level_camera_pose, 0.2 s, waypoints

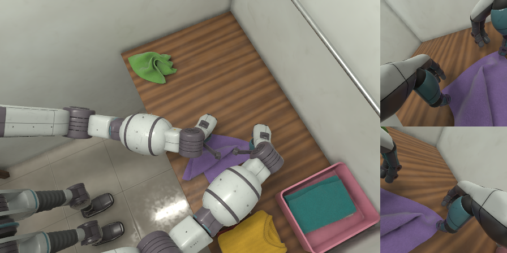R 264 1087 307, 0 100 0, 32 0 95, 51, tips 22 22 154, 30 94 155, 6 93 154. L 66 1087 345, 0 100 0, -37 0 -93, 50, tips 21 -22 153, 30 -93 154, 5 -93 154. Base. Camera 1148, 0 94 33, 100 0 0
R566772327500600500532500595051t500500500i500500500m500500500 L517772336500600500463500407050t500500500i500500500m500500500 B500500500

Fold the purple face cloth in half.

R564774326498600501534499594051i500500499 L516774334502600500465501406050i500499501
